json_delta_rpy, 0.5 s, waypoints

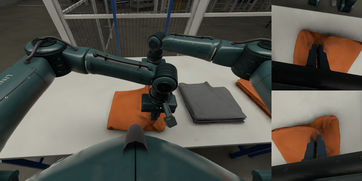R 535 -83 951, 1 1 -100, -4 -100 -1, 4. L 313 -75 951, 0 0 -100, 5 100 0, 4. Base. Head 0 48. Camera 108 0 1340, 67 0 -74, 0 -100 0

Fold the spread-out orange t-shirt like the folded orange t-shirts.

{"right": {"position": {"x": 4.7, "y": -11.0, "z": -36.2}, "rotation": {"roll": 0.0, "pitch": 0.0, "yaw": 0.5}, "grip": 0.02}, "left": {"position": {"x": -2.0, "y": -14.8, "z": -35.7}, "rotation": {"roll": 0.1, "pitch": 0.1, "yaw": 0.8}, "grip": 0.06}, "base": {"forward": 0.0, "left": 0.1, "turn_left": 0.0}, "head": {"pan": -0.1, "tilt": 0.0}}
